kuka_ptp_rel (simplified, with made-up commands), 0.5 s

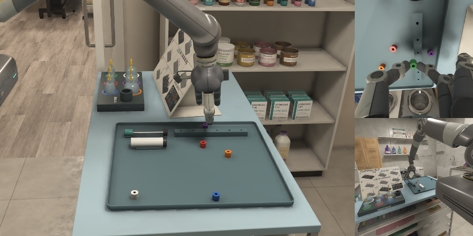R joints -15 53 -13 75 0 55 -101, 755 80 85, 11 2 -99, 10 99 3, 13, tips 0 -20 175, 30 107 171, 0 16 177, -30 98 175. Torso joints 834. Base. Camera 546 -1118 703, 8 88 -46, 100 -7 3

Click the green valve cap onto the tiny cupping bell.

PTP_REL {A1 -3.09, A2 -16.66, A3 2.66, A4 22.46, A5 -1.59, A6 -7.26, A7 -2.90}
GRIP(0.0)
